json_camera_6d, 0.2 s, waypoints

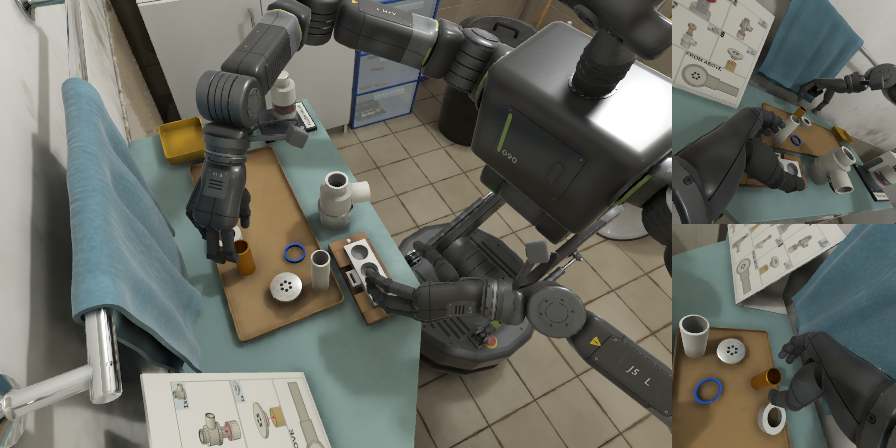R -163 23 610, -4 57 82, -24 79 -56, 51, tips 15 14 124, 24 80 125, 6 80 125, -10 41 66, -22 39 59. L 98 61 591, -55 -45 70, 82 -45 35, 85, tips 15 3 124, 21 -96 126, 4 -97 126, -13 -97 122, -28 -97 106. Base. Camera 1392, 4 -57 -82
{"right": {"position": [-0.163, 0.023, 0.610], "rotation": [0.970, 0.218, -0.105, -0.239, 0.794, -0.560], "gripper": 0.051, "thumb": [0.015, 0.014, 0.124], "index": [0.024, 0.080, 0.125], "middle": [0.006, 0.080, 0.125], "ring": [-0.010, 0.041, 0.066], "little": [-0.022, 0.039, 0.059]}, "left": {"position": [0.098, 0.061, 0.591], "rotation": [-0.157, -0.770, -0.618, 0.821, -0.449, 0.352], "gripper": 0.085, "thumb": [0.015, 0.003, 0.124], "index": [0.021, -0.096, 0.126], "middle": [0.004, -0.097, 0.126], "ring": [-0.013, -0.097, 0.122], "little": [-0.028, -0.097, 0.106]}, "base": [0.000, 0.000, 0.000]}

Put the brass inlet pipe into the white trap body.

{"right": {"position": [-0.165, 0.033, 0.621], "rotation": [0.970, 0.218, -0.105, -0.239, 0.793, -0.560], "gripper": 0.043, "thumb": [0.015, 0.019, 0.124], "index": [0.023, 0.075, 0.125], "middle": [0.006, 0.075, 0.125], "ring": [-0.010, 0.041, 0.065], "little": [-0.022, 0.039, 0.059]}, "left": {"position": [0.098, 0.061, 0.591], "rotation": [-0.157, -0.770, -0.618, 0.822, -0.449, 0.351], "gripper": 0.085, "thumb": [0.016, 0.004, 0.124], "index": [0.021, -0.097, 0.126], "middle": [0.004, -0.097, 0.126], "ring": [-0.012, -0.097, 0.122], "little": [-0.027, -0.097, 0.106]}, "base": [0.000, 0.000, 0.000]}
